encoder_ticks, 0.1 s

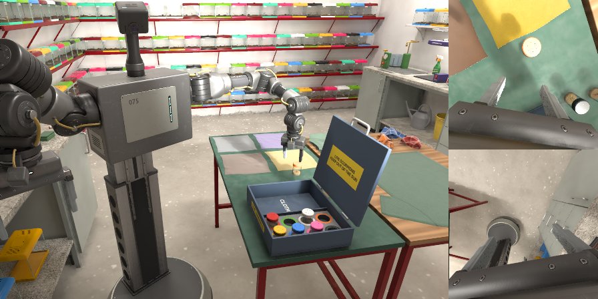R joints -28 138 28 101 -72 38 131, 473 -449 439, 0 0 -100, 0 -100 0, 110. L joints 96 89 -116 100 -76 -13 -152, 305 657 134, -6 17 -98, 96 29 -1, 68. Torso joints 799. Base. Camera 1060 -509 799, -67 62 -42, 68 73 0
1730,3614,2372,3196,1234,2481,3537,110,3146,3063,728,3189,1185,1906,317,68,799,0,0,2048

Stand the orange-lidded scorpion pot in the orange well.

1728,3614,2372,3194,1234,2481,3536,110,3121,3065,732,3080,1205,1906,273,71,799,0,0,2048
